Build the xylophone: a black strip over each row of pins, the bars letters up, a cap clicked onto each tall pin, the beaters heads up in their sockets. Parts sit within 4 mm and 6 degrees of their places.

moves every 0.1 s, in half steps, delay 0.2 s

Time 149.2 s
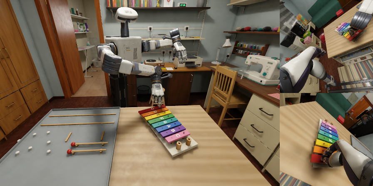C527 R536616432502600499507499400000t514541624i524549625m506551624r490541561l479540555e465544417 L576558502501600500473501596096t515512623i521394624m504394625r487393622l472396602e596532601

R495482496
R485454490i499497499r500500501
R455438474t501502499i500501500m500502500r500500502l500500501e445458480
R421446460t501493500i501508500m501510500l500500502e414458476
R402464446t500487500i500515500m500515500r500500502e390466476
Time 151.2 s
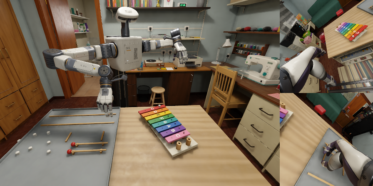C527 R456604386500600500507500400022t515528624i524566625m506565625r490540566l479539559e375539435 L577558501500600500473500596096t515512623i521394624m504394625r487393622l472396602e596532601

R396502439e453518557
R396500439
R395502441
R394500438
R396502439
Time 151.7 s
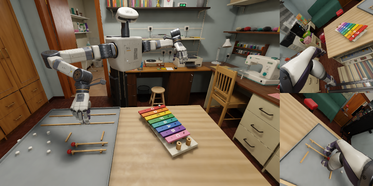C527 R430604371500600500507500400022t515528624i524566625m506565625r490540566l479539559e364543448 L577558501500600500473500596096t515512623i521394624m504394625r487393622l472396602e596532601

R396508439e489506519
R397518442e497510507
R401528442
R410546446
R422562454
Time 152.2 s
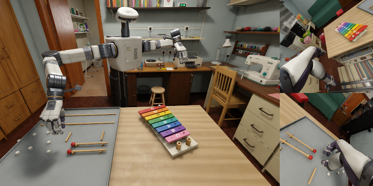C527 R405607357501600501507501400022t515528624i524566625m506565625r490540566l479539559e362544452 L577558501500600500473500596096t515512623i521394624m504394625r487393622l472396602e596532601

R448570471
R468568483
R487556494
R495540497
R500522500
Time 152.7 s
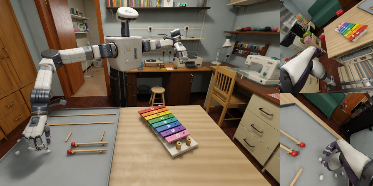C527 R393622350501600500507500400022t515528624i524566625m506565625r490540566l479539559e366542446 L577558501500600500473500596096t515512623i521394624m504394625r487393622l472396602e596532601

hold
hold
R500500500
hold
R500506500
R500516500
